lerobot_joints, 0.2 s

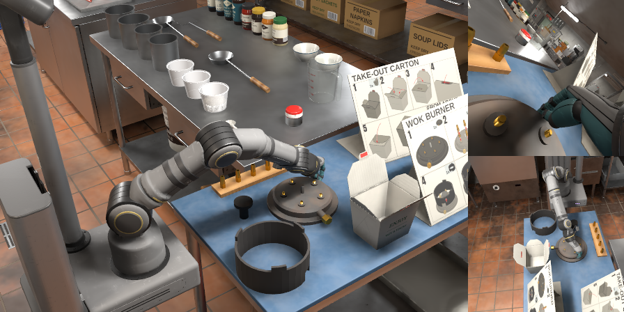R joints 27 51 32 86 34 7 -70, 651 33 911, 20 8 -98, 90 38 21, 0, tips 13 48 99, 19 48 107, 5 43 106. Torso joints 575. Base. Camera -234 -1020 1906, 42 72 -55, 85 -53 -5
{"j1.pos": 27.2, "j2.pos": 50.6, "j3.pos": 31.7, "j4.pos": 86.3, "j5.pos": 33.6, "j6.pos": 7.0, "j7.pos": -69.9, "grip.pos": 0, "thumb_x.pos": 13.4, "thumb_y.pos": 47.9, "thumb_z.pos": 99.3, "index_x.pos": 19.1, "index_y.pos": 48.2, "index_z.pos": 107.1, "middle_x.pos": 5.2, "middle_y.pos": 43.2, "middle_z.pos": 105.7, "t1.pos": 575.5, "forward.pos": 0.0, "left.pos": 0.0, "turn_left.pos": 0.0}

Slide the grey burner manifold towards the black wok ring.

{"j1.pos": 38.3, "j2.pos": 48.8, "j3.pos": 40.6, "j4.pos": 96.9, "j5.pos": 32.3, "j6.pos": 3.0, "j7.pos": -74.5, "grip.pos": 0, "thumb_x.pos": 17.3, "thumb_y.pos": 67.7, "thumb_z.pos": 83.9, "index_x.pos": 11.8, "index_y.pos": 20.4, "index_z.pos": 93.6, "middle_x.pos": 2.7, "middle_y.pos": 23.0, "middle_z.pos": 93.1, "t1.pos": 575.2, "forward.pos": 0.2, "left.pos": 0.1, "turn_left.pos": 0.0}
